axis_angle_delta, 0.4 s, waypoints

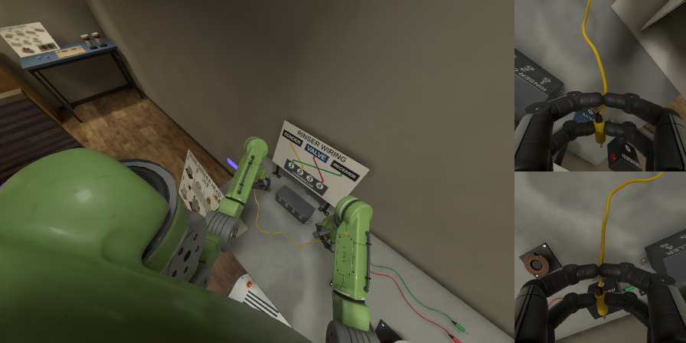R 406 -104 162, 0 -1 -100, 66 75 -1, 0, tips 18 -8 131, 18 6 132, -18 11 129, -18 -12 130. L 481 263 168, 0 -1 -100, -37 93 -1, 0, tips 18 9 131, 18 -5 130, -18 -12 130, -18 11 129. Base. Camera 97 37 874, 52 30 -80, 50 -87 0

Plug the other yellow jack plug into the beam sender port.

right position: 0.0 15.4 -4.1; rotation: 0.03 0.01 1.00 17.0; gripper: 0.0; thumb: 0.0 0.9 -0.7; index: 0.0 -1.6 -1.2; middle: 0.0 -1.3 -0.7; ring: 0.0 1.3 -0.7
left position: 2.2 9.8 -2.9; rotation: 0.01 -0.01 -1.00 26.7; thumb: 0.0 -0.9 -0.7; index: 0.0 1.3 -1.0; middle: 0.0 1.3 -0.8; ring: 0.0 -1.3 -0.8
base: 0.0 0.0 0.0
